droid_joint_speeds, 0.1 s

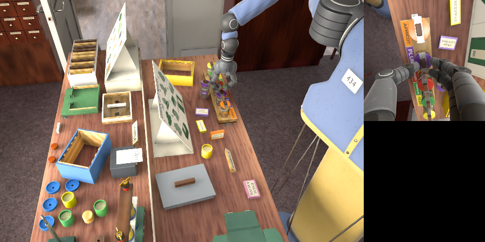R joints 90 126 -123 127 -62 -21 111, 128 -689 921, 3 -3 -100, 90 -44 4, 22, tips 0 -23 176, 15 21 178, -15 22 178. Torso joints 885. Base. Camera 838 366 1956, -29 -64 -72, -91 41 0

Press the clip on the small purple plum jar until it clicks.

[0.05, -0.14, 0.05, -0.09, -0.14, 0.10, 0.11, 0.85, 0.000, 0.000, 0.000, 0.000, 0.000, 0.000, 0.000, 0.000, 0.000, -0.002, 0.000, 0.000, 0.00]
